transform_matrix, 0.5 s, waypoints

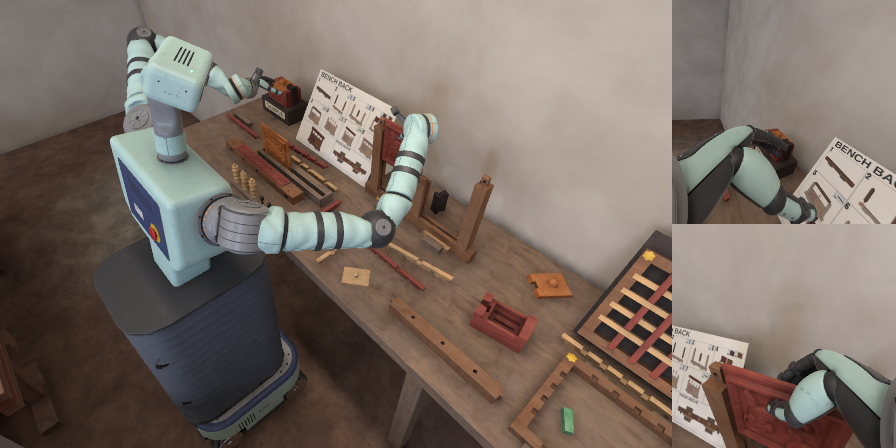R 677 -165 303, 1 66 -75, 100 -2 -1, 10, tips 13 27 104, 20 49 105, 5 50 105. L 562 339 301, 84 -23 -50, -26 -96 0, 70, tips 13 2 104, 20 -80 105, 6 -80 105. Base. Camera -162 -812 1001, 46 52 -72, 75 -66 0
right matrix: 0.024 1.000 0.006 0.677 0.749 -0.022 0.663 -0.165 0.662 -0.012 -0.749 0.303; gripper: 0.010; thumb: 0.013 0.027 0.104; index: 0.020 0.049 0.105; middle: 0.005 0.050 0.105
left matrix: 0.483 -0.263 0.835 0.562 -0.130 -0.965 -0.228 0.339 0.866 0.001 -0.500 0.301; gripper: 0.070; thumb: 0.013 0.002 0.104; index: 0.020 -0.080 0.105; middle: 0.006 -0.080 0.105
base: 0.000 0.000 0.000

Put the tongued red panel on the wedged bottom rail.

right matrix: 0.024 1.000 0.006 0.677 0.749 -0.022 0.662 -0.165 0.662 -0.011 -0.749 0.229; gripper: 0.000; thumb: 0.015 0.046 0.097; index: 0.018 0.039 0.101; middle: 0.005 0.040 0.100
left matrix: 0.483 -0.263 0.835 0.561 -0.130 -0.965 -0.229 0.339 0.866 0.002 -0.500 0.301; middle: 0.006 -0.081 0.105
